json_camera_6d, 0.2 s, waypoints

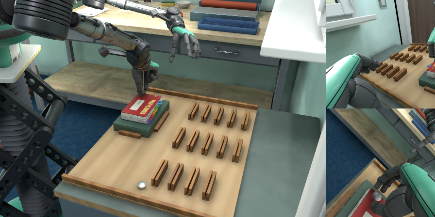R -71 -63 1058, 1 84 54, 15 -54 83, 25, tips 15 27 125, 24 67 126, 7 67 125, -10 41 65, -22 39 59. L 66 -193 1177, -10 99 -12, -58 4 81, 96, tips 15 12 123, 21 -106 124, 4 -106 125, -13 -107 122, -28 -104 102. Base. Camera 580, 0 -86 -52
{"right": {"position": [-0.071, -0.063, 1.058], "rotation": [-0.988, -0.075, 0.136, 0.155, -0.538, 0.829], "gripper": 0.025, "thumb": [0.015, 0.027, 0.125], "index": [0.024, 0.067, 0.126], "middle": [0.007, 0.067, 0.125], "ring": [-0.010, 0.041, 0.065], "little": [-0.022, 0.039, 0.059]}, "left": {"position": [0.066, -0.193, 1.177], "rotation": [-0.805, -0.156, -0.572, -0.584, 0.041, 0.811], "gripper": 0.096, "thumb": [0.015, 0.012, 0.123], "index": [0.021, -0.106, 0.124], "middle": [0.004, -0.106, 0.125], "ring": [-0.013, -0.107, 0.122], "little": [-0.028, -0.104, 0.102]}, "base": [0.000, 0.000, 0.000]}

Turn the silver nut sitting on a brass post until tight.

{"right": {"position": [-0.071, -0.063, 1.057], "rotation": [-0.997, -0.035, 0.069, 0.077, -0.542, 0.837], "gripper": 0.024, "thumb": [0.015, 0.028, 0.124], "index": [0.024, 0.066, 0.125], "middle": [0.007, 0.066, 0.125], "ring": [-0.010, 0.040, 0.065], "little": [-0.021, 0.039, 0.059]}, "left": {"position": [0.067, -0.193, 1.177], "rotation": [-0.806, -0.156, -0.572, -0.583, 0.040, 0.811], "gripper": 0.096, "thumb": [0.015, 0.012, 0.123], "index": [0.021, -0.106, 0.124], "middle": [0.004, -0.106, 0.125], "ring": [-0.013, -0.107, 0.122], "little": [-0.028, -0.104, 0.102]}, "base": [0.000, 0.000, 0.000]}
